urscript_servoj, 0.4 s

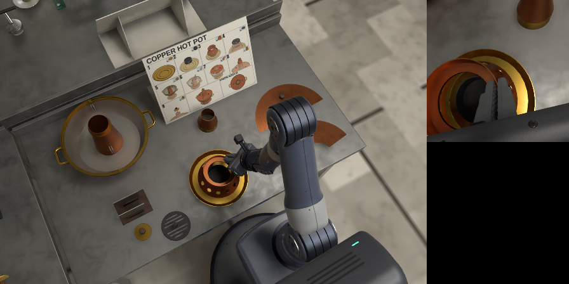R joints 3 47 125 140 29 9, 433 48 847, 50 28 -82, 49 -87 0, 4. Torso joints 541. Base. Camera 56 339 2195, 32 -19 -93, -45 -89 3
servoj([0.0602, 0.8162, 2.1877, 2.4361, 0.5039, 0.1558])
rq_move(245)
set_torso([0.541])
set_base([0.000, 0.000, 0.0000])

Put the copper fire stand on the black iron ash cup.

servoj([0.0653, 0.8533, 2.1805, 2.4548, 0.5300, 0.1295])
rq_move(255)
set_base([0.000, 0.000, -0.0001])
